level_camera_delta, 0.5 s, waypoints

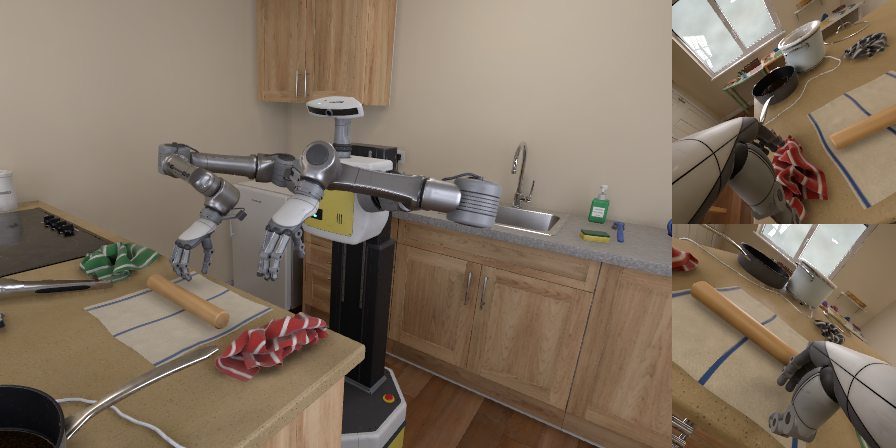R -372 457 1029, -2 100 -3, -61 -3 -79, 39, tips 14 23 134, 25 79 136, 6 79 135, -11 79 131. L -103 325 807, -3 100 8, 51 -5 86, 104, tips 9 10 133, 25 -112 135, 6 -113 135, -11 -113 131. Base. Camera 1400, 1 28 96, 100 -4 0

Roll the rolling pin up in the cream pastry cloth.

R501500500t500500500i500499499m500500500r500500500 L436522560488512499500 B500500500
